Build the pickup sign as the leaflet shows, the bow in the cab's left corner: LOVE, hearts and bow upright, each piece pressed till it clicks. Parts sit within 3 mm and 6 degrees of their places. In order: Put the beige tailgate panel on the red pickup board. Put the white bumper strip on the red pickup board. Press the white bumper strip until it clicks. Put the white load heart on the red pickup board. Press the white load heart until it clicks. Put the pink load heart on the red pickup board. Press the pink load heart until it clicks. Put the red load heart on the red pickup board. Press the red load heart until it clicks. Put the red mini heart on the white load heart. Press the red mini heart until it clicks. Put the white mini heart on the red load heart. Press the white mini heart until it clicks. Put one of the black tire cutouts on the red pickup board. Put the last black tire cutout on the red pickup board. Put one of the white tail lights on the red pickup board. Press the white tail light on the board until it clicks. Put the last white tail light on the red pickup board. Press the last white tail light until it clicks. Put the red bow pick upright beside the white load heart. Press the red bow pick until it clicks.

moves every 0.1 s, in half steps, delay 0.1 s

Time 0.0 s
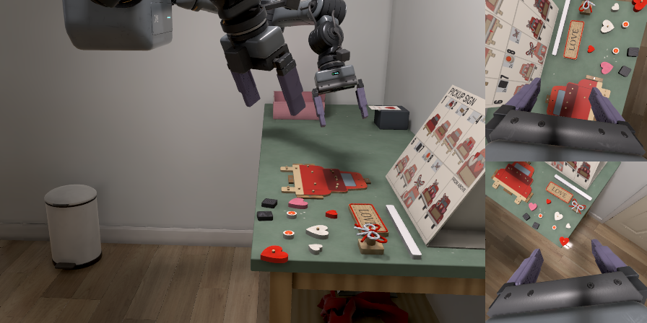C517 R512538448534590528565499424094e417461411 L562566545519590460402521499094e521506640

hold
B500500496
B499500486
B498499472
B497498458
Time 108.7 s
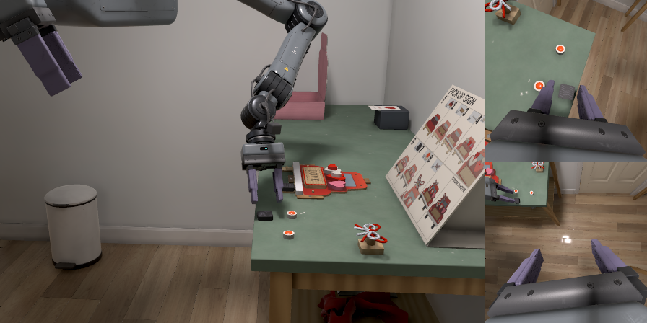C517 R437525420543590506516499401094e337448438 L513603503507580440401501488046e544507602

hold
L502500500500500500500
hold
hold
hold
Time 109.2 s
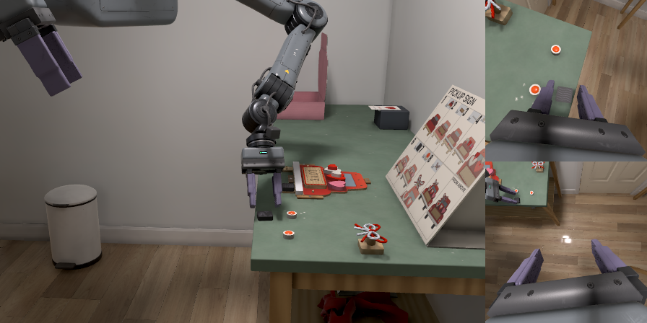C517 R437525420543590506516499401094e337448438 L512605502505580440400500491046e543508600

L500510500
L500522500
L498524500
L498520500
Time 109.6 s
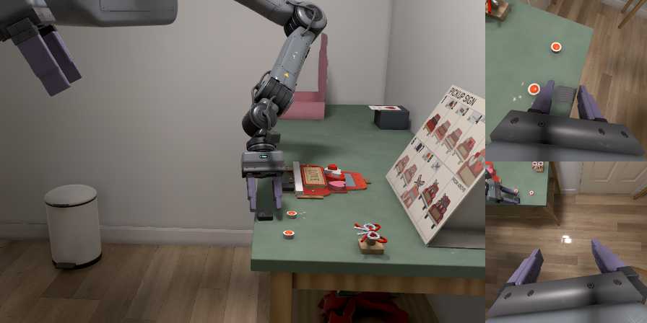C517 R437525420543590506516499401094e337448438 L512608502505580440400500491046e543509599

hold
L500504500
hold
L500500500500500500476
hold
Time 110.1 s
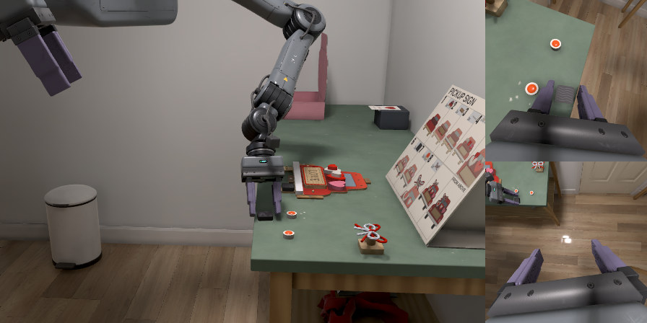C517 R437525420543590506516499401094e337448438 L512610502505580440400500491046e542511598

hold
hold
hold
hold
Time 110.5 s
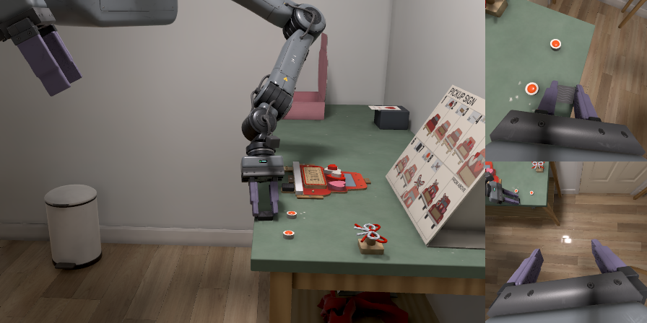C517 R437525420543590506516499401094e337448438 L512610502505580440400500491033e542511598

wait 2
L500486500
L502472502
L507458517500492500500e512474521
L511454535500484500500
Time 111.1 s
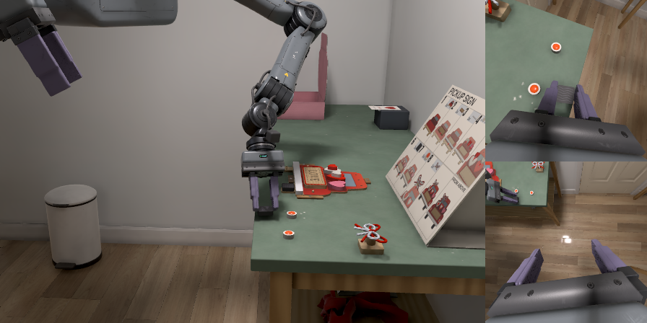C517 R437525420543590506516499401094e337448438 L512606502506580440400500490033e543509600

L516468557500474500500
L521484570500466500500
L520494576500464500500
L520500576500464500500
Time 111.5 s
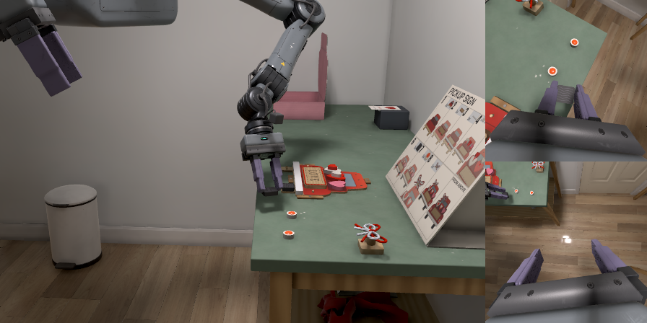C517 R437525420543590506516499401094e337448438 L516599515518580443405500469033e543505611

L522502576500462498500
L522502576500462498500
L522500576500462500500e487496541
L522500578500462500500
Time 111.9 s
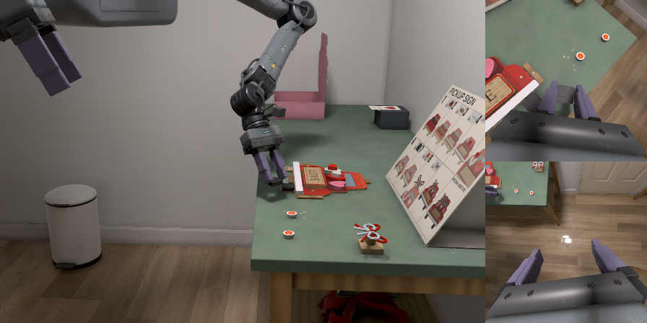C517 R437525420543590506516499401094e337448438 L520599530532580449415500447033e540506624

L522500576500462498500
L520502578500462498500
L520500576500462500500e475508538
L520500578500464500500e473508540
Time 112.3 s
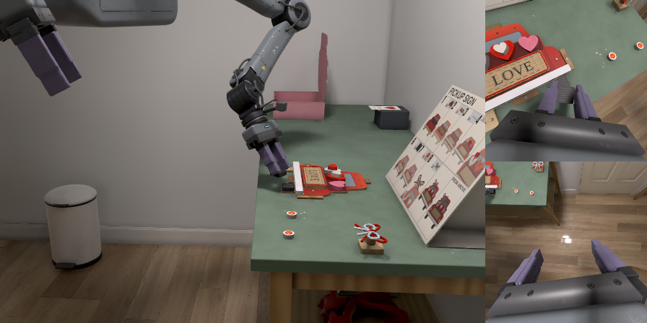C517 R437525420543590506516499401094e337448438 L525599550546580462437500422033e536505632

L520500578500464498500
L520500578500462498500
L520500578500462500500
L520502578500462500500
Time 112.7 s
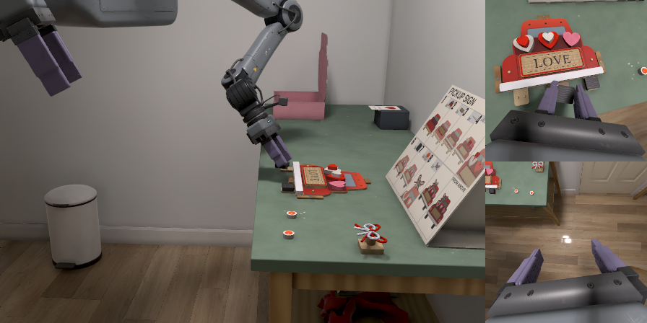C517 R437525420543590506516499401094e337449438 L529599567555580477462500408033e531506640

L520506580500462498500
L518512580500466498500
L515522567500474500500
L512528549500482500500
